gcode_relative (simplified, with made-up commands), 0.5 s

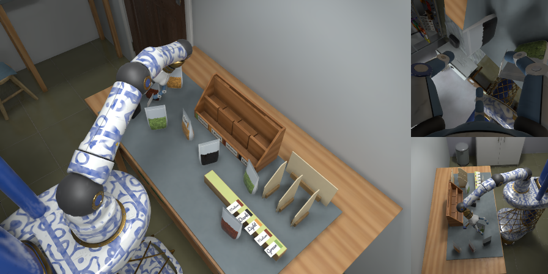R 481 373 181, -56 38 -74, -14 -92 -37, 101, tips 0 -59 147, 50 29 146, -51 30 147. Base. Camera 47 -488 1078, 41 46 -79, 74 -67 0

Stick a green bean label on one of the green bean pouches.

G91 G1 X-0.9 Y-12.9 Z-28.1 A0.2 B0.4 C-0.3 S102.0
M100 (index) 0.9 1.0 0.1
